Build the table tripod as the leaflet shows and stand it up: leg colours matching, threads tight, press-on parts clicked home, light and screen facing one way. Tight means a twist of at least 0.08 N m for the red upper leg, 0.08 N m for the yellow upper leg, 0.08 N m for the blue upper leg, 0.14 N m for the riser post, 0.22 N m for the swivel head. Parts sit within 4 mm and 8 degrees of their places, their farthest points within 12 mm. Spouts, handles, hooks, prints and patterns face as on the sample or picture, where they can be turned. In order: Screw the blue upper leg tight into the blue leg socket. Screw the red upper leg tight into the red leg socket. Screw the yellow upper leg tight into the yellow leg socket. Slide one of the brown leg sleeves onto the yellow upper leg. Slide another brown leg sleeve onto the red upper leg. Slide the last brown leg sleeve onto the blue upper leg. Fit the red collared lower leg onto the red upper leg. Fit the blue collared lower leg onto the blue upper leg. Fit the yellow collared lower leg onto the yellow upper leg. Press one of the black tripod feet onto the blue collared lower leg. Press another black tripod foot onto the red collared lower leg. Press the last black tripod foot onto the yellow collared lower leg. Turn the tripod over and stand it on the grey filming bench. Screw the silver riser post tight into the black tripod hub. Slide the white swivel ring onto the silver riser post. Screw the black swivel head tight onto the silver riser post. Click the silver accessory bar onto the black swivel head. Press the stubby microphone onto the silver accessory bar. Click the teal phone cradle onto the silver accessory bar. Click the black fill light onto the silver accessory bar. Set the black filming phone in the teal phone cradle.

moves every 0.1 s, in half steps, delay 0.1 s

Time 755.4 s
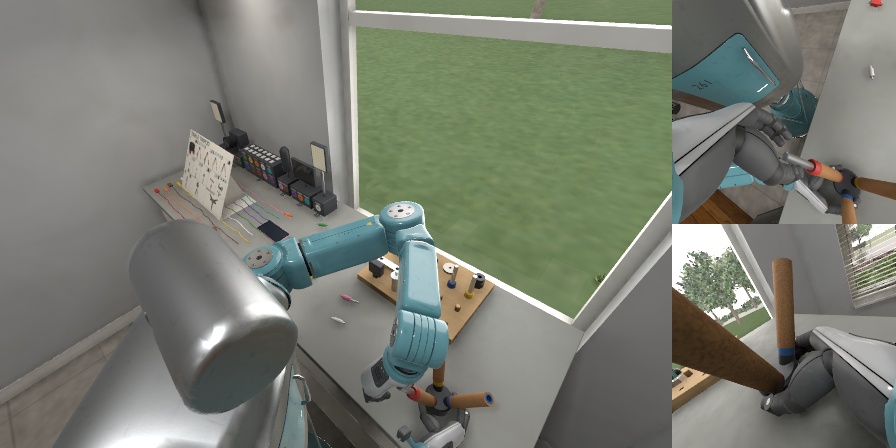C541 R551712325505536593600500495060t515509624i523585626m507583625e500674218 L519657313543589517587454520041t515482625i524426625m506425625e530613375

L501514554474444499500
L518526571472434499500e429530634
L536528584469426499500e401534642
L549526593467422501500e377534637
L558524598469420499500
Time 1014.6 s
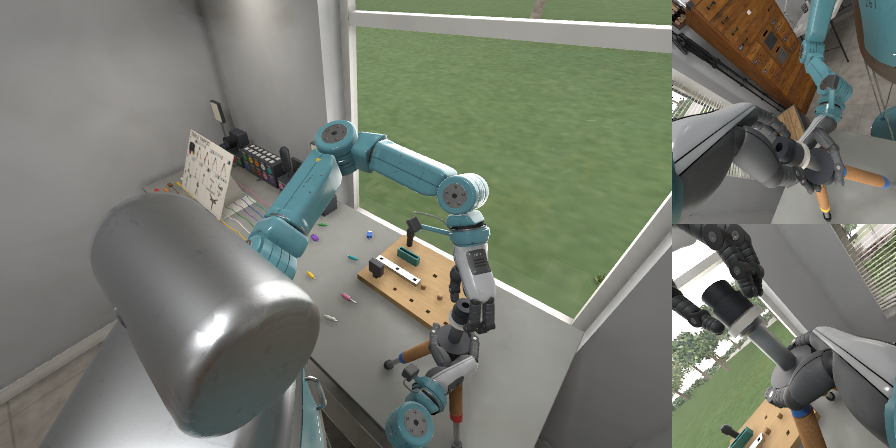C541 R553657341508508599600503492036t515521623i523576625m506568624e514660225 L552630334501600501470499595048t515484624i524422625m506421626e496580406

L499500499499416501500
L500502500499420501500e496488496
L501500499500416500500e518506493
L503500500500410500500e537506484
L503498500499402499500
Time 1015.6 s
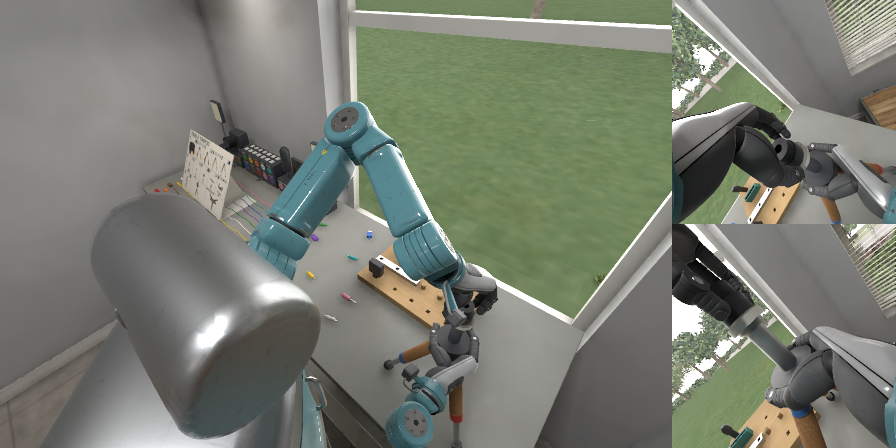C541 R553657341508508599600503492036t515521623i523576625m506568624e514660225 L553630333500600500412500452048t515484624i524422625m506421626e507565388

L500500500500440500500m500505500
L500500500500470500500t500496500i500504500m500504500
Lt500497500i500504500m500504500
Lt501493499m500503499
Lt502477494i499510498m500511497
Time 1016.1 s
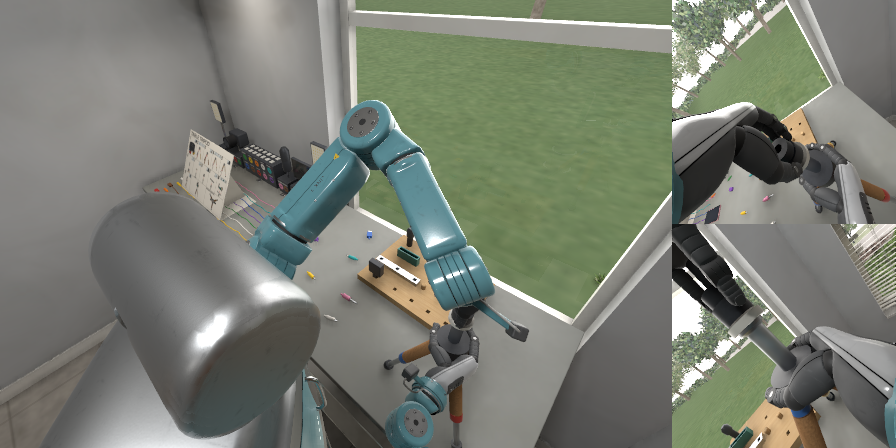C541 R553657341508508599600503492036t515521623i523576625m506568624e514660225 L553630333500600500444500417036t515478624i524427625m506427625e513561377

L500502500500508500500t503465487i498516496m499517494
L500500500500528500500t503469489i498514496m499515494
L500500503500554500500t502473491i498513497m499514495
L500500503500584500500t501479494i499510498m500512497e459524576
L500500503500606500500t499483496i499507499m500509498
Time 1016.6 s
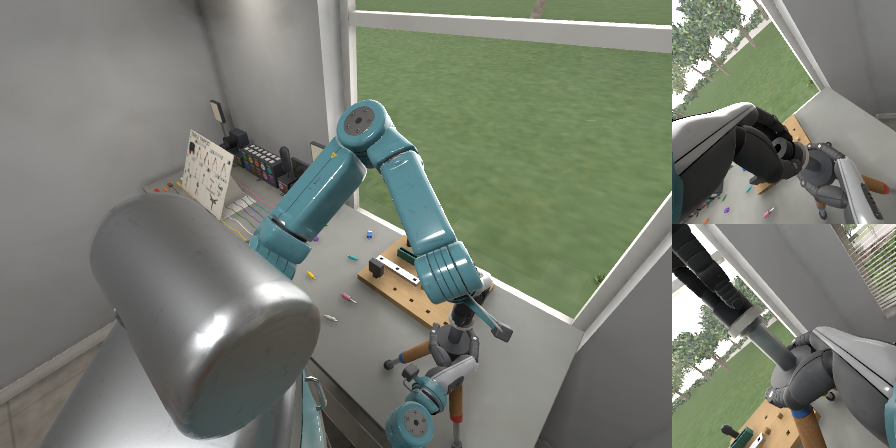C541 R553657341508508599600503492036t515521623i523576625m506568624e514660225 L553630333500600500428500431029t516474624i524431625m506429625e511562382

L500500503500614500500t499488497i499504499m501506499
L500502503499612499500t498492498i499502499m501504499e438568591
L500502503499606499500t498494499i500501500m500503499
L500500503499600499500t498495499i500501500m500502499
L501500501500596500500t497495499i500501500
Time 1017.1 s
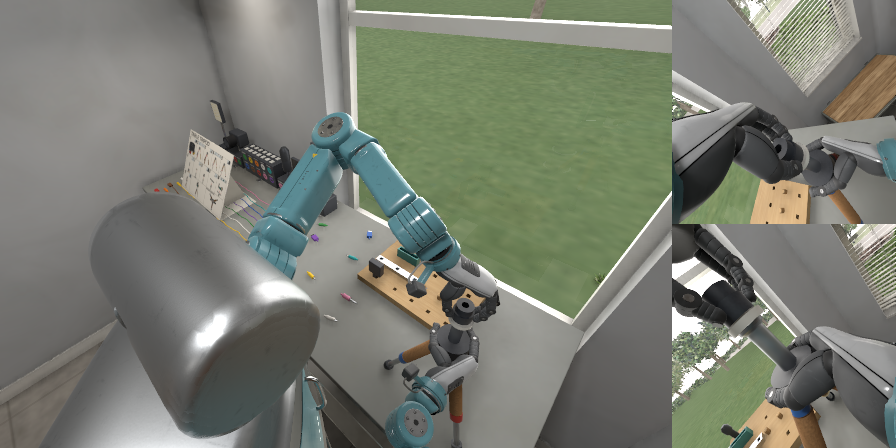C541 R553657341508508599600503492036t515521623i523576625m506568624e514659225 L552630333500600500402500522031t516476624i524431625m506429625e496577405

L503500503500594500500t497496499i500501500
L503500503497594500500t497494499e513546507
L503502503497598500500t498493498i500502499m500504499e535556496
L504502501500604500500t498492498
L504502501500610500500
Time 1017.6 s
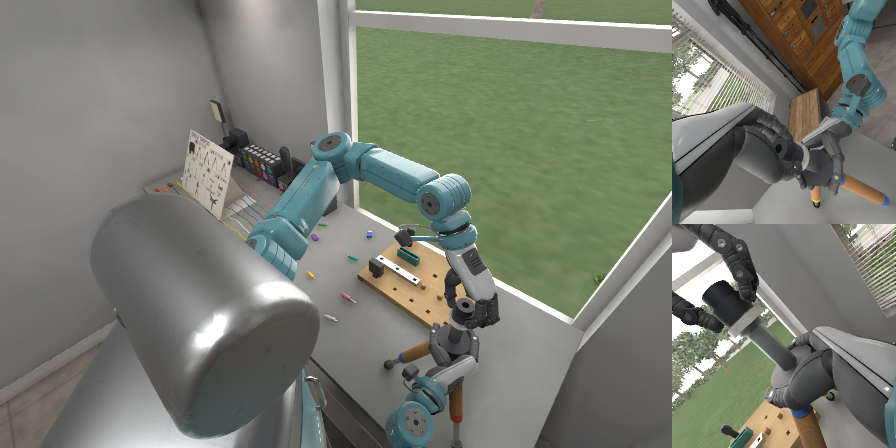C541 R553658341508508599600503492036t515521623i523576625m506568624e514660225 L552630333500600500447500585032t516476624i524430625m506429625e497590409

L504500501499614501500t498490498i499504500m500506499
L504500501499616501500t498486497i499506499m500508498e579506437
L504502499500616500500t498485497i499507499m500509498
L503502497500616500500t498487497e573492420
L503502497500616500500t497489498i499505499m500507498e562484417
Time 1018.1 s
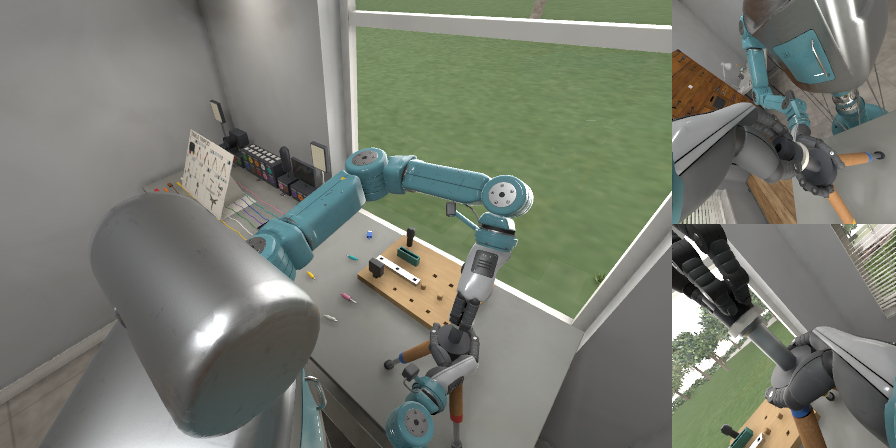C541 R553657341508508599600503491036t515521623i523576625m506568624e514659225 L552630334500600500555500584030t516475624i524430625m506429625e515593396

L503502497500616500500t497492498i499503499m500505498
L501502496500616500500t497494499i499502500m500504499e536462420
L503502494501616499500t497496499i500501500m500503499e518414418
L501500496501610499500t498497500m500502500e501404426
L500500497501590501500t499499500i500501500m500501500e496438448
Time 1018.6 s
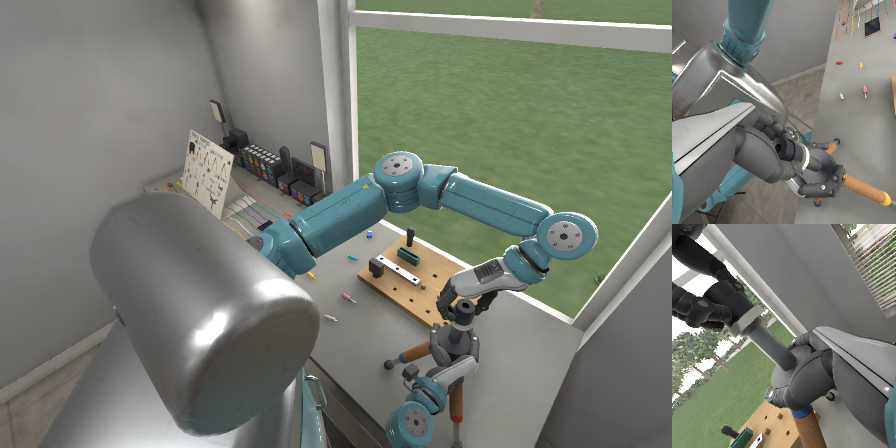C541 R553658341508508599600503491036t515521623i523576625m506568624e514659225 L553630334501600499600499503031t516476624i524430625m507429625e527583375

L501502499501564501500t500501500i500500499m500500499e496464467
L501502499500534500500i500499500m500499500
Lt500502500i500498500m500498500
Lt500502500i500498500m500498500
Lt500507500i500494500m500494500
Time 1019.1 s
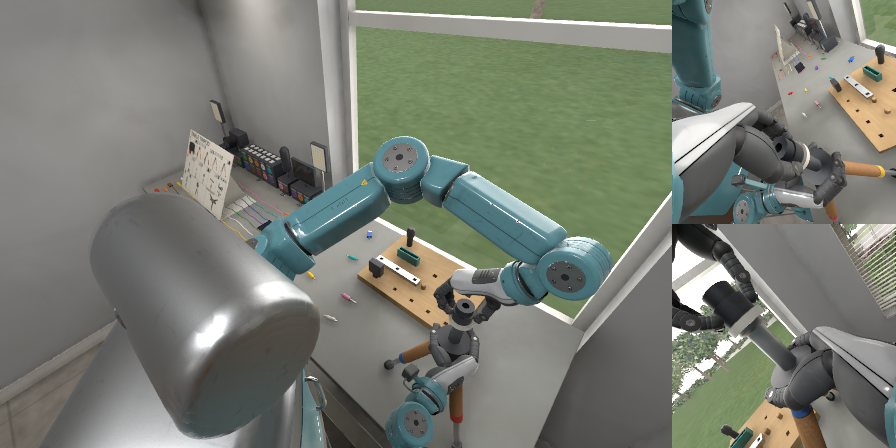C541 R553658341508508599600503491036t515521623i523576625m506568624e514660225 L553630333500600500584500446035t516478625i524428625m507427625e526574367

Lm500495500
Lt499505500m500497500
hold
L500500500500488500500
L500500500500466500500i499499500
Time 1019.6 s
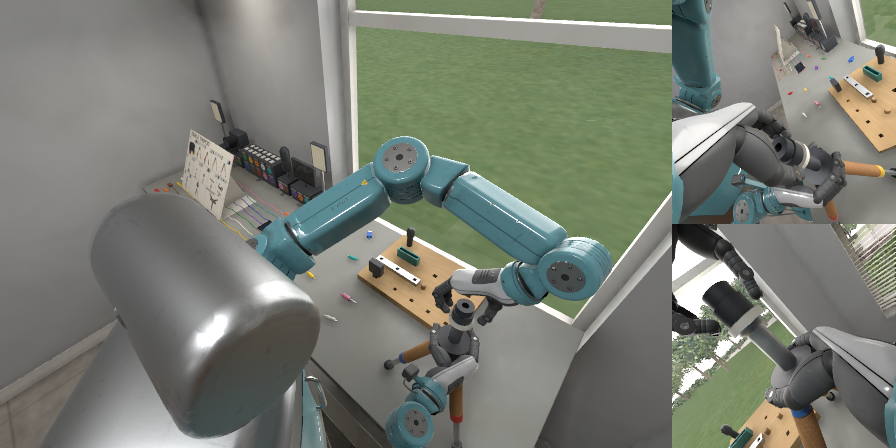C541 R553658341508508599600503491036t515521623i523576625m506568624e514660225 L553630333500600500584500446047t515485625i524423625m507422625e526574367

L500500503500438500500e494502517
L500500503500410500500
L499500501500394500500e480500545
L499500501500390500500e472510563
Ri500489498m500495498 L499500501500390500500e465532584
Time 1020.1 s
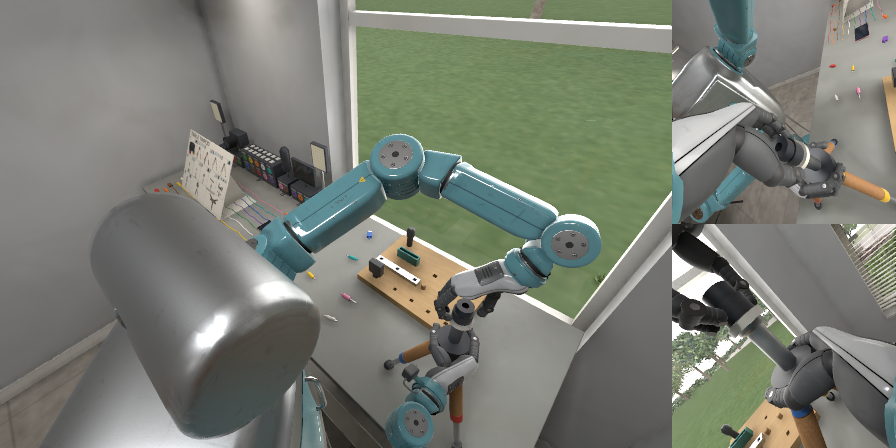C541 R553658341508508599600503491036t515521623i523576625m506568624e514660225 L553630334501600500600499497048t515485625i523422625m507422625e524574374

L499500501497388500500e455540594
L499500501497388500500
L499498501500390500500e434520581
L499498501500390500500
Rt499513498i499491499 L500500500500388500500
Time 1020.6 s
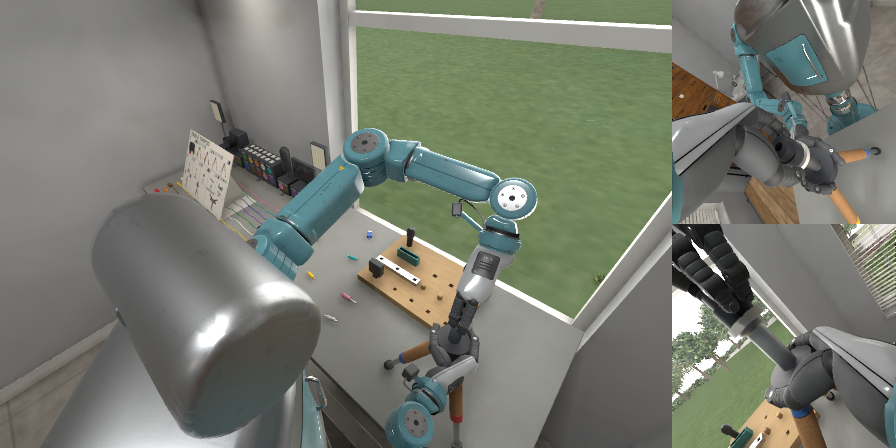C541 R553658341508508599600503492035t516521623i524574624m507568624e514660225 L553630334501600501544499590048t515485625i523422625m507422625e511581396

L499500499499392499500e429488544
L499500499497398500500
Rt499514498 L499498499497404500500
L500500497497412500500e463464502
L500500497499418501500e480470497
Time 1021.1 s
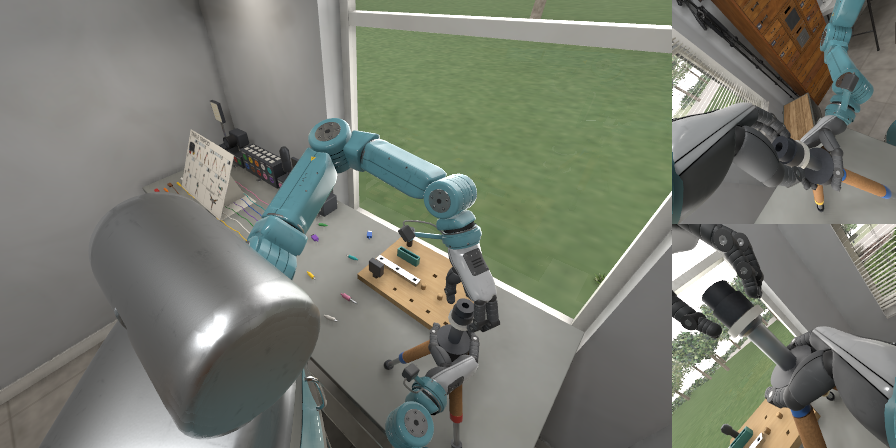C541 R553658341508508599600503492035t516521623i524574624m507568624e514660225 L552630334500600501451499587048t515485625i523422625m507422625e493579407

L501500499500418500500e500488494
L503500500500414500500e519498490
L503500500500410500500e538500479
L501500499499402499500e553484460
L503500497499392499500
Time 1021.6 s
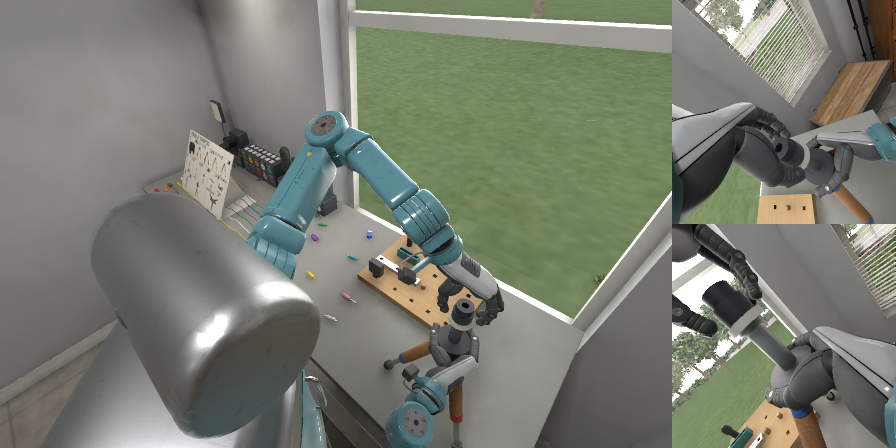C541 R553658341508508599600503492035t516521623i524574624m507568624e514660225 L552630333500600501406499535048t515485625i523422625m507422625e495575404

L503498497497388500500
L503500500499390501500t500497500i500502500m500502500e558446405
L501500501500408500500t500494500i500505500m500505500
L500500500501434499500
L500500500500464500500t500495500i500505500m500505500
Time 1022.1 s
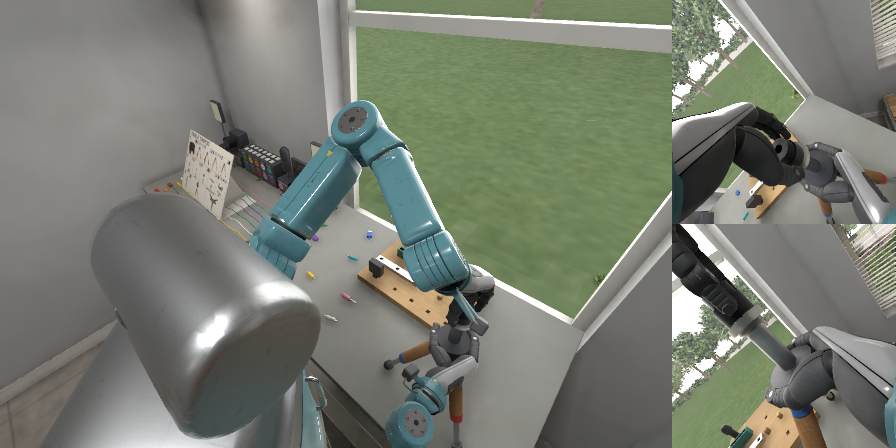C541 R553658341508508599600503492035t516521623i524574624m507568624e514660225 L553630333500600500423500436044t515483625i523424625m507424625e510563384

L500500500500486500500t500496500i500505500m500504500
Lt501490498i500504499m500505499
Lt502476493i499510497m499511496
L501502501500504500500t502475492i499511497m499512495
L501500501500522500500t501479494i499509498m499511496
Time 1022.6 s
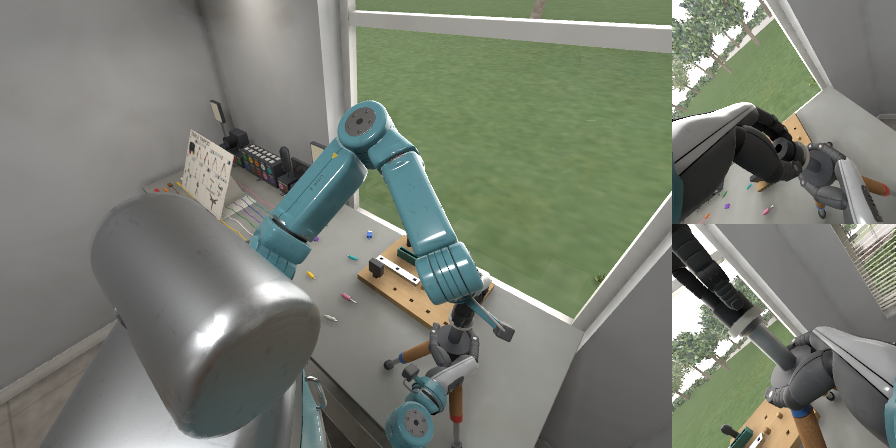C541 R553658341508508599600503492035t516521623i524574624m507568624e514660225 L553630333500600500435500424031t515476624i523430625m506429625e512562380

L501500501500544500500i499509498m500511497e478508538
L501500501500574500500
L501500501500598500500t501482495i499508499m500509498
L500500503500610500500t500485496i500506499m500508498e439560595
L499500501500612500500t500487497i500505499m500506498
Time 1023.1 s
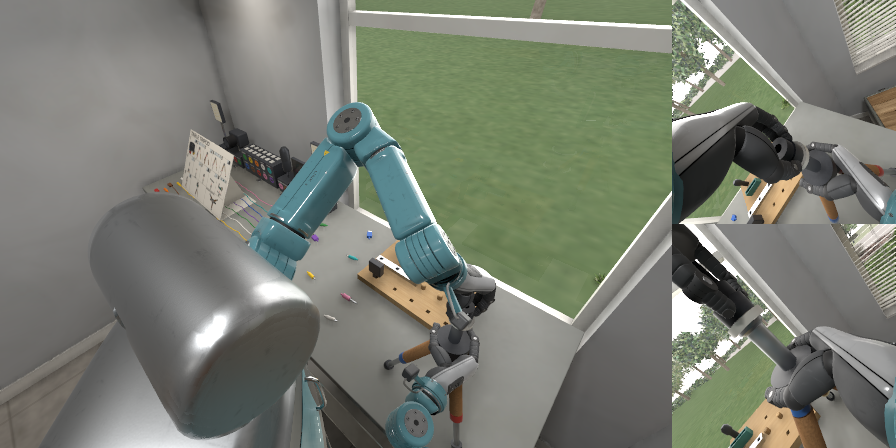C541 R553658341508508599600503492035t516521623i524574624m507568624e514659225 L553630333500600500406500466030t516476624i523431625m506430625e505568393

L500500500499606499500t499489498i500504500m500505499
L501500501497600500500t499491498i499503500m500504499e460552548
L501500501499596499500t499492498
L501500501499594499500t498494499i500502499m501503499
L503500503500594500500t498495499i500501499m501502499e518552507
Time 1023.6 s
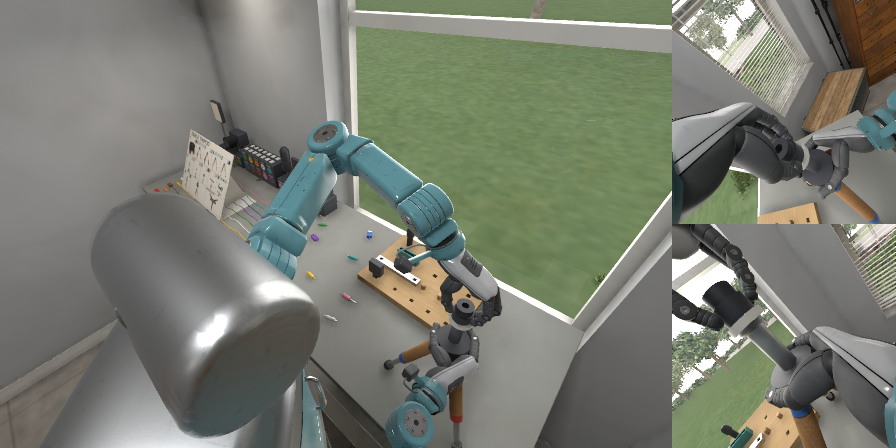C541 R553658341508508599600503492035t516521623i524574624m507568624e514660225 L552630333500600500418499558031t516477624i523431625m506430625e493582408

L503500503500598500500e538558496
L503502503499604501500t498492499i500502500m500504499
L503502500499610501500t499489498i499505500m499506499
L503500500500612500500t499486497i499507499m499507498
L503502500500612500500t498488497i499506499e577502439
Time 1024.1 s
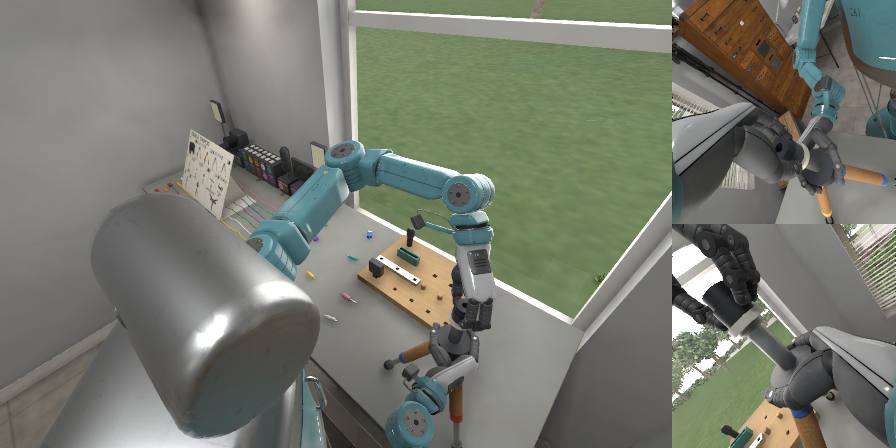C541 R553658341508508599600503492035t516521623i524574624m507568624e514660225 L552630334500600500498500600032t516476624i524430625m507429625e504593405

L503502500500612500500t498492498i499504499m500505499
L501502499500614500500t498494499i500503499m501503499e570488423
L501502499501614501500t498496499i500502499
L501500499503612500500e555490419
L501502499501612499500t498495499i499503500m500504499e536460423
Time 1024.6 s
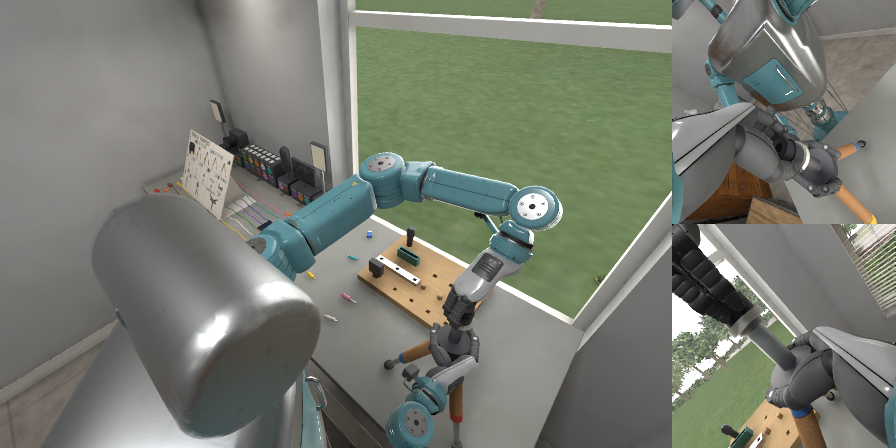C541 R553658341508508599600503492035t516521623i524574624m507568624e514660225 L553630334500600500585500553032t516476624i524430625m507429625e522592387

L501502499501614499500t498491498i499504499m500505498e518416421
L501500499503610500500t499492498m500505499e504410427
L501500499503590500500t500498500i500501500m500501500e496436448
L503500500501564499500t500501500i500499500m500499500e496462467
L501500501501534499500t500502500i500498500m500499500
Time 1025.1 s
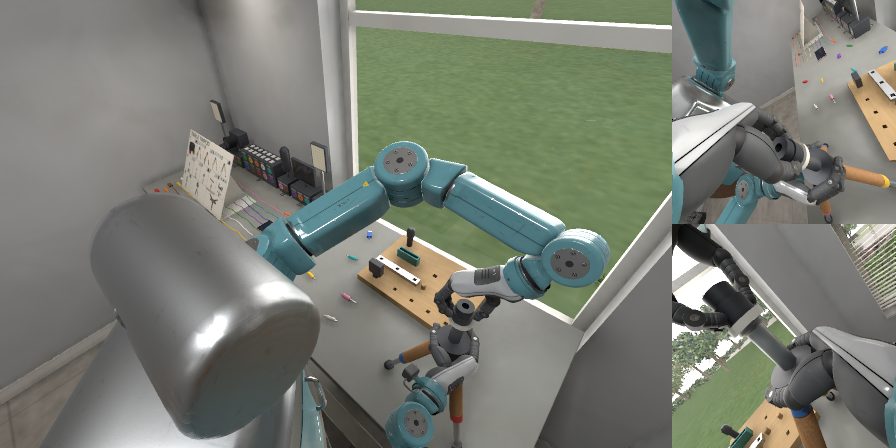C541 R553658341508508599600503492035t516521623i524574624m507568624e514660225 L553630334500600500594500466032t515476624i524430625m507429625e526576369

L500500500500512500500t500502500i500498500m500498500
Lt500503500i500498500m500498500
Lt500506500i500494500m500494500
Lt500506500i500495500m500496500
hold
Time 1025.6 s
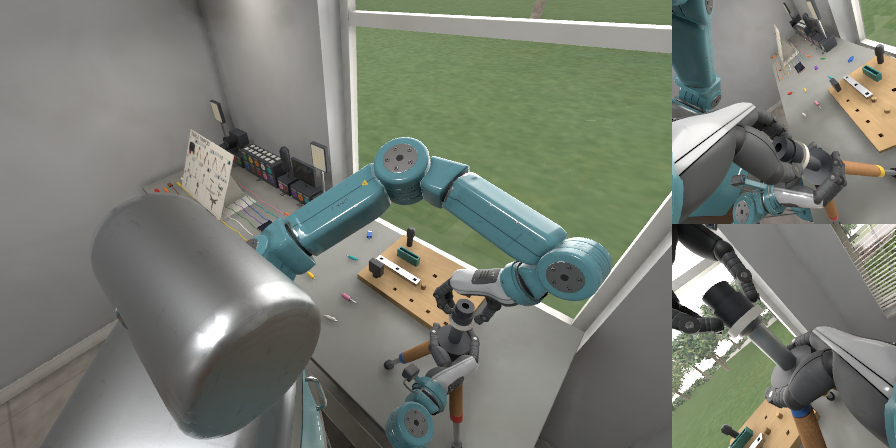C541 R553658341508508599600503492035t516521623i524574624m507568624e514660225 L553630334500600500584500446038t516479624i524427625m507426625e526574368

hold
L500500500501478499500
L501500501500450500500e497500508
L500502503500422500500
L499500501500402500500e485502537
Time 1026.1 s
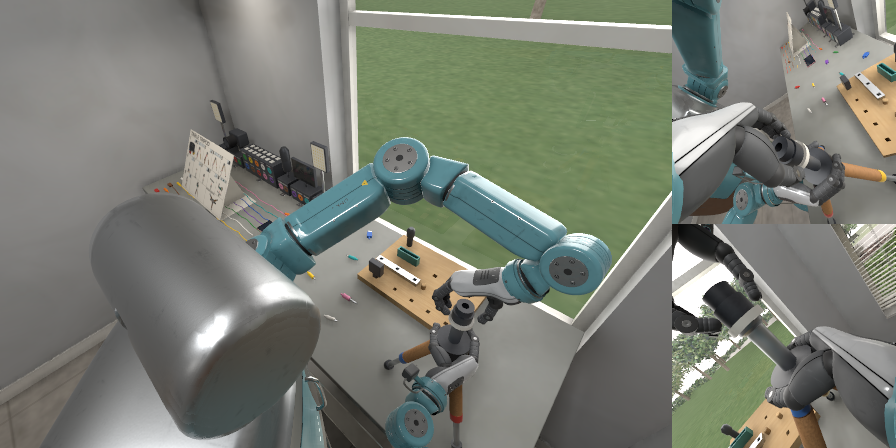C541 R553658341508508599600503492035t516521623i524574624m507568624e514660225 L553630334500600500592500461047t515484624i524422625m507422625e526574369

L499500501500392500500
L500498500500390500500e468518573
L499500501499390501500e462534587
L499500501497390500500e454536590
L499500501500390500500
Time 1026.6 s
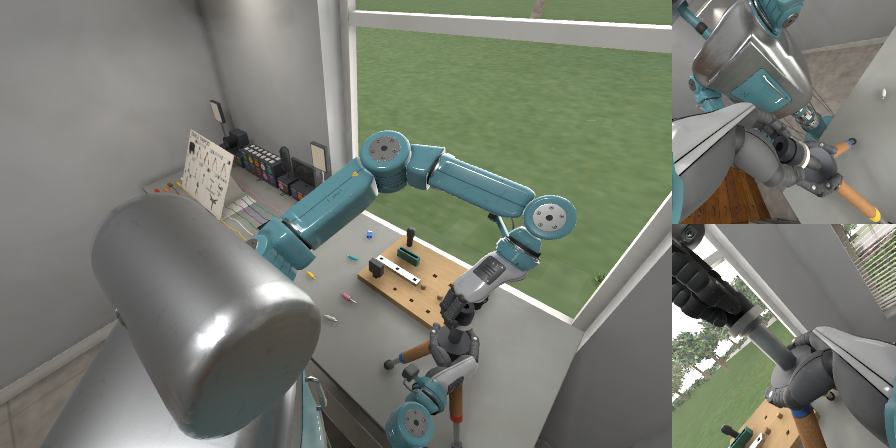C541 R553658341508508599600503492035t516521623i524574624m507568624e514660225 L553630334501600501584499555047t515484624i524422625m507422625e519578384

L499500501500390500500
L500500500500390500500
L500498500499390499500
L499498499499396499500
L499500499497402500500
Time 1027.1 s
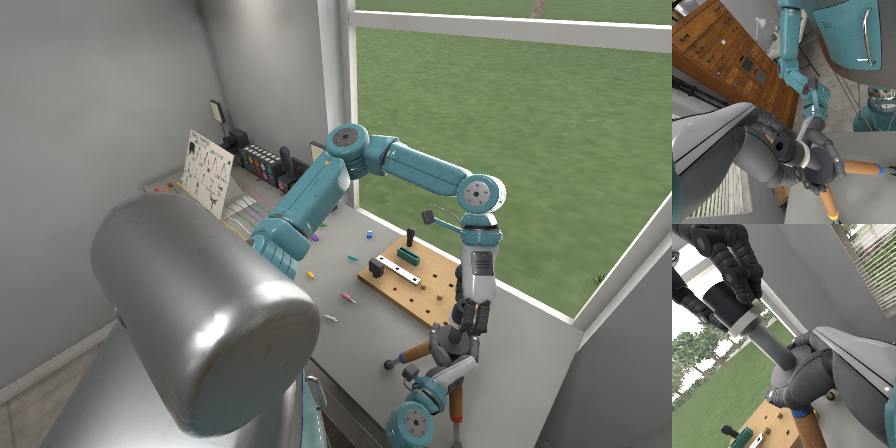C541 R553658341508508599600503492035t516521623i524574624m507568624e514660225 L553631334500600502506498600047t515484624i524422625m507422625e501581403

L500500497497408500500e455474514
L499500499499414501500
L499500499499416501500e487482498
L501500499500416500500e507500499
L503500500500412500500e527502488
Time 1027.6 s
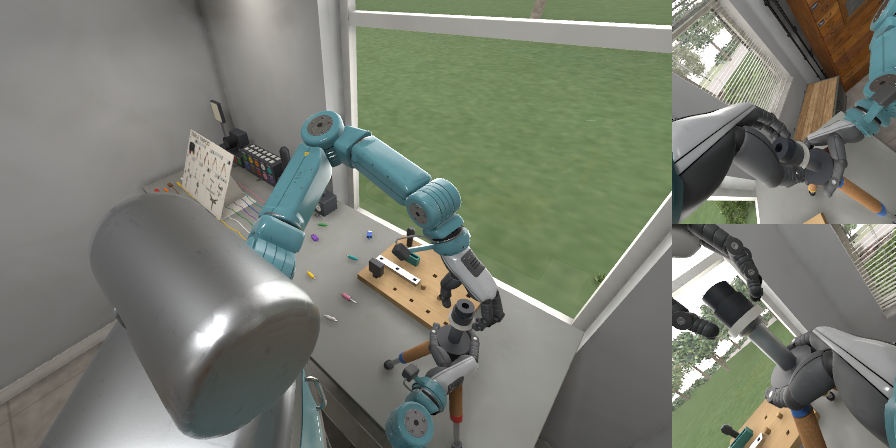C541 R553658341508508599600503492035t516521623i524574624m507568624e514659225 L552631333499600501423499564047t515484624i524422625m507422625e491575407

L503500500499418499500t500494500i500505500m500505500e536494476
L504498499499430499500
L501498499499452499500m500505500
Lt500496500i500504500m500504500
L500500500500494500500t500495499i500501500m499502499
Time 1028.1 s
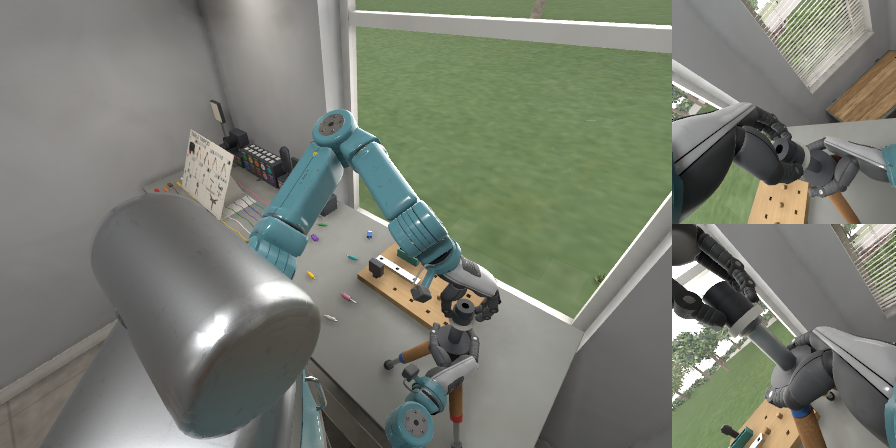C541 R553658341508508599600503492035t516521623i524574624m507568624e514660225 L553630333500600500400500506038t515480624i524426625m507426625e498573401

Lt501482496i499508499m499508498
Lt503471491i498513497m499513495
L501500501499514501500i499511497
L501500501499536501500i499512497m500513496
L501500501500558500500t502477494i499510498m500511497
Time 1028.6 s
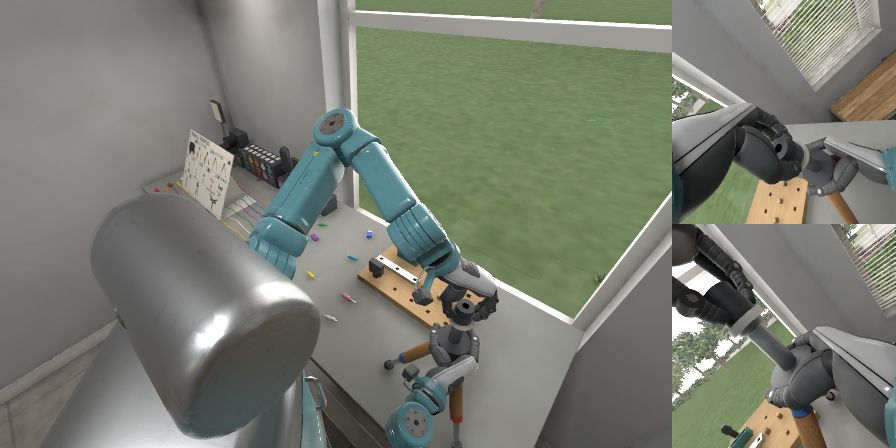C541 R553658341508508599600503492035t516521623i524574624m507568624e514660225 L552630333500600500400500504030t516476624i523431625m506430624e498573401

L501500501500578500500t500480495i499508499m500509498
L501500501499590501500t499484496i499506499m500507498
L501502501500592500500t499489498i500504499m500505499
L501502501499590499500t498492498i500503499m500503499e511544509
L503502503500594500500t498494499i500501500e531548498
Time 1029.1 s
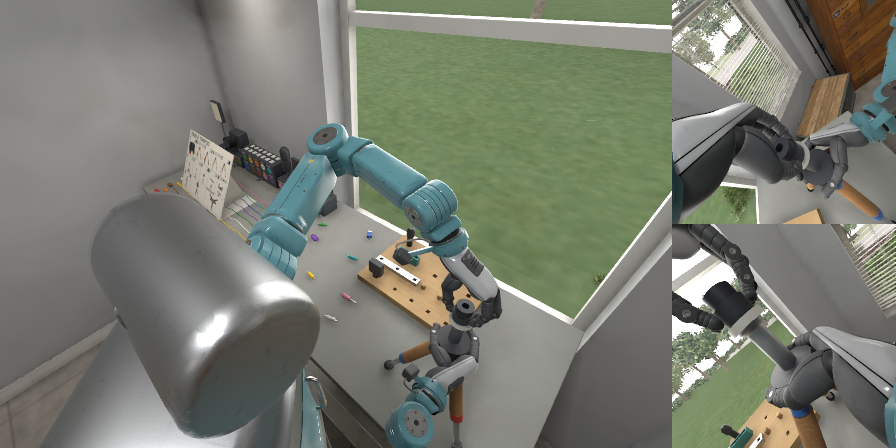C541 R553658341508508599600503492035t516521623i524574624m507568624e514660225 L552630333499600500427499568031t516476624i524431625m506431625e493584409

L503502503500602500500t498495499m500502500
L503502500500608500500t498496499
L503502500499612501500
L500502500501614501500t497496499
L500502500501614501500
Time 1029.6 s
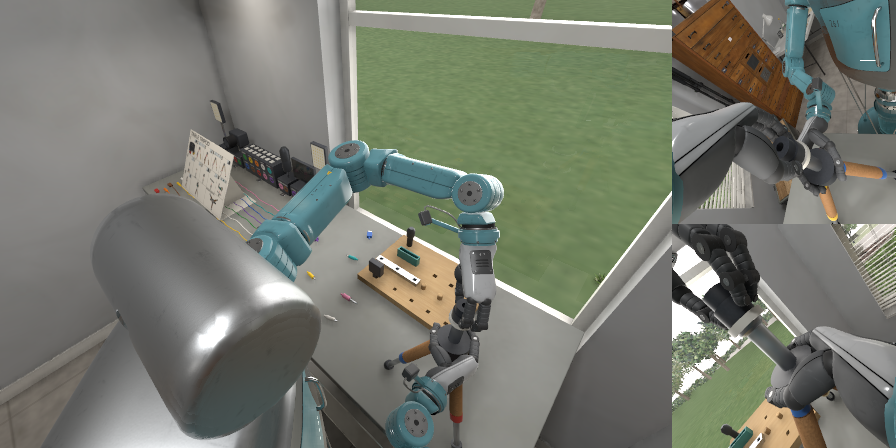C541 R553658341508508599600503492035t516521623i524574624m507568624e514660225 L553630334500600500512500599032t516476624i524429626m506430626e506592403

L500502500501614501500e573494423
L500502500501614499500e562484420
L500502500501600499500t500498500i500502500m500501500
L500502500501578499500t501500500i500501500m501500500
L501502501501550499500t500501500i500499500m500499500
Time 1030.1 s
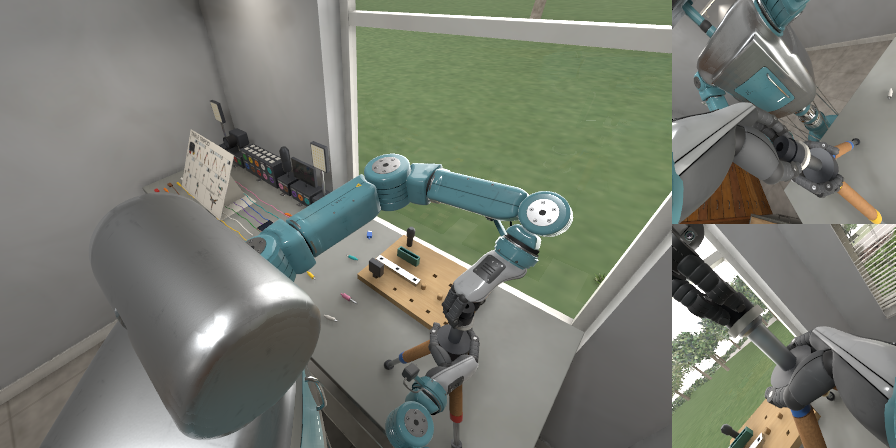C541 R553658341508508599600503492035t516521623i524574624m507568624e514660225 L553630334500600500591500542033t515477624i524428626m506430626e524591384

L501502501500522500500t500502500i500499500m500498500
Lt500503500i500498500m500498500
L500500500t500503500i500497500m500497500
Lt500506500i500494499m500493499
Li500496499m500495499
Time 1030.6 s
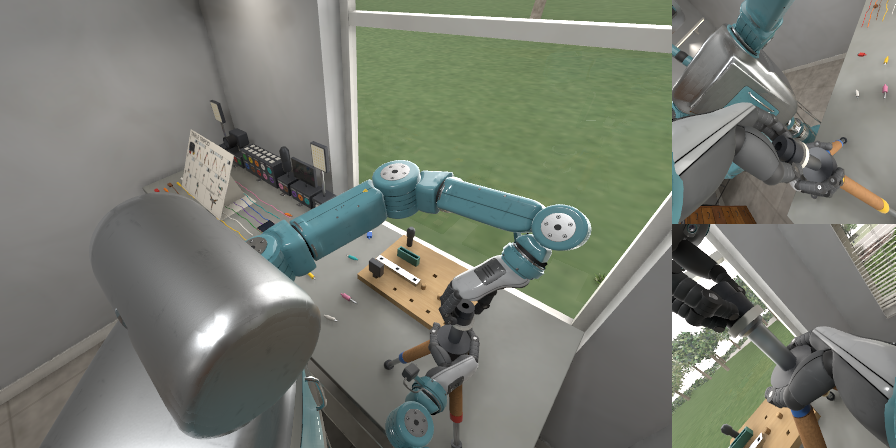C541 R553658341508508599600503492035t516521623i524574624m507568624e514660225 L553631334500600499598500521038t515479624i524426626m506426626e526592380

hold
Lt500497500i500503500m500503500
Lt500494500i500505500m500505500
hold
Lt500496500i500504500m500505500
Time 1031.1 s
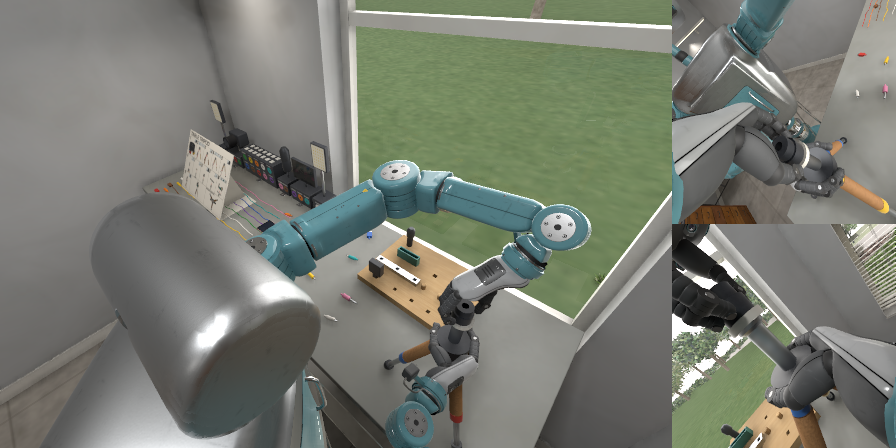C541 R553658341508508599600503492035t516521623i524574624m507568624e514660225 L553631334500600500598500521039t515480624i524425625m506425625e526592380

L500500500503500500500t500497500i500504500m500505500e499492499
L500502500503506500500t500497500i500504500e499486496
L500504500500510500500t500497500i500499500m501499500e501490496
L501506501500512500500i499502500m500502500e502492493
L501508501500514500500t501483496i499509498m500509497
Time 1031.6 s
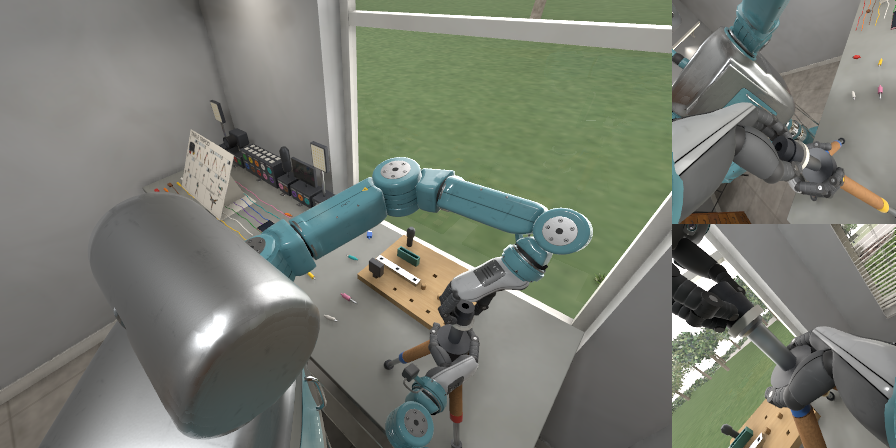C541 R553658341508508599600503492035t516521623i524574624m507568624e514660225 L553631334500600500599500516034t515476624i524428625m506428625e526590379

L501506501500510500500t503471490i498516496m499516494
Lt503470489i498516496m500516494
Ri500492500m499494498 L501502501t503468487i498517495m500516494
hold
hold
L501502501501510499500e497484494
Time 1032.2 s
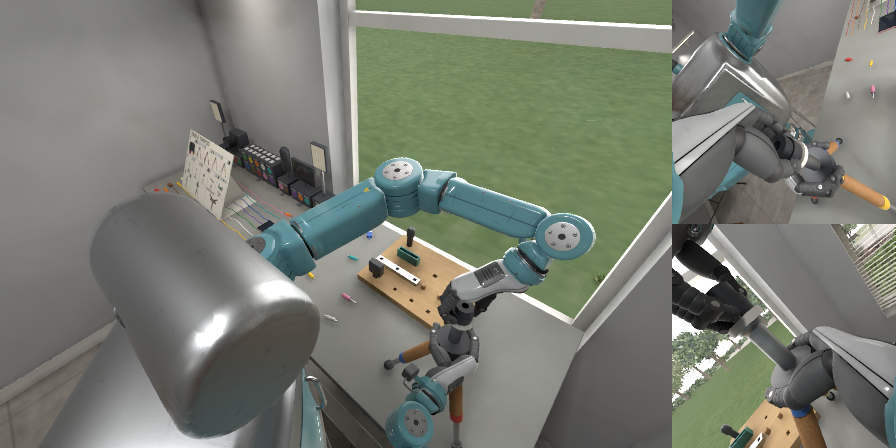C541 R553658341508508599600503492035t516521623i524575625m506568624e514659225 L553632334500600500599500511028t516473624i524430625m506430624e527589378

Rt498514498i499489499 L501502501501520499500e499474487
L501502501500530500500e499474484
L500502503500540500500t500469488e500468477
Ri500491499m500495498 L500502503500546497500e499464476
L501502501500546497500e499468476
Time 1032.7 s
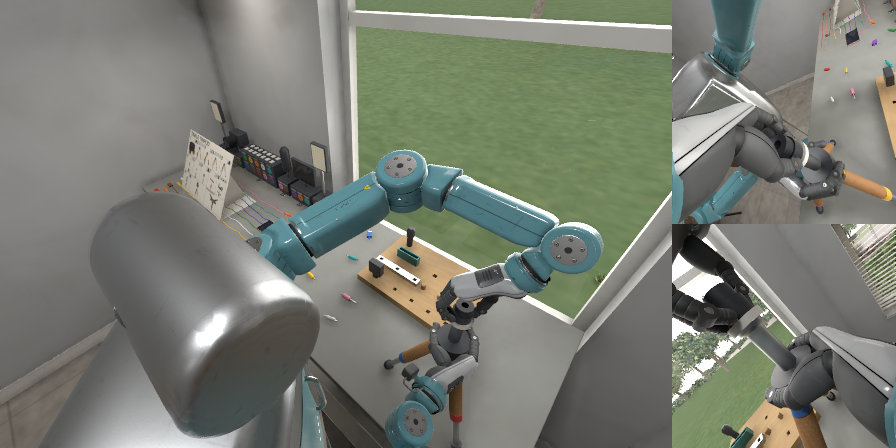C541 R553657341508508599600503491036t516521624i524575625m506568624e514659225 L553632334500600500599500486028t518473624i524429625m506431624e527583374

L501502501501538499500e499474479
L503502503501530499500e500482483
L503502503500518500500t496469487
hold
hold
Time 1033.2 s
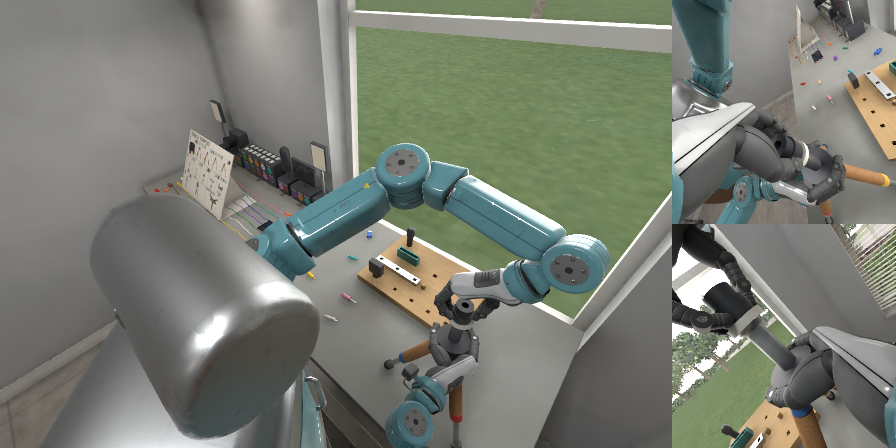C541 R553658341508508599600503491035t516521624i525575625m506568624e514660225 L553632333499600500593501462028t519473624i524429625m505431624e527578370

L503500503500502497500t496475491i499514496m501512496
L503498503t498490498i500505499m500505499
L501496504499496499500t500501500i500499500m500499500
L501494504499488499500t500501500e494492506
L503494503499470499500t500501500i500498500m500499500
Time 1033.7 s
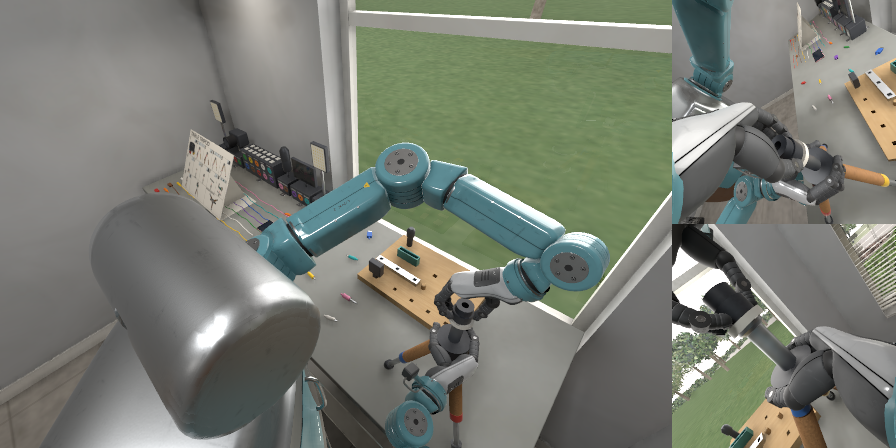C541 R553658341508508599600503491035t516521624i525575625m506568624e514660225 L553631334500600500594500465032t518475624i524428625m505429625e527578370

L501494501500452500500t500501500i500498500m500498500
L500498503500442500500t500505499i500495500m500496499e490500524
L500500503500442500500t499510500i500494501m501493500
L500498500500452500500t498508500i500497500
L500500500500466500500t498504501m501497501
